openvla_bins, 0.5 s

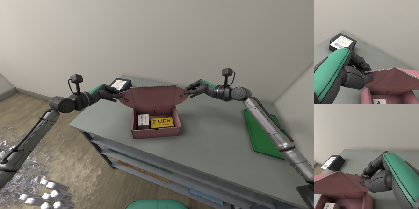R 145 -64 567, -86 29 42, 11 -69 71, 0, tips 15 40 125, 21 52 125, 5 54 125, -13 55 122, -28 49 109. L -176 -45 547, 83 19 53, 29 67 -68, 0, tips 15 -40 124, 21 -52 126, 4 -54 125, -13 -56 121, -28 -50 110. Base. Head 0 40. Camera 534, 0 -71 -70

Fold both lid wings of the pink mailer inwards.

120 139 116 129 178 177 0 128 128 128 128 128 128 128 128 128 128 128 128 128 128 128 138 138 117 127 78 78 0 128 128 128 128 128 128 128 128 128 129 129 127 128 128 128 128 128 128 128 128
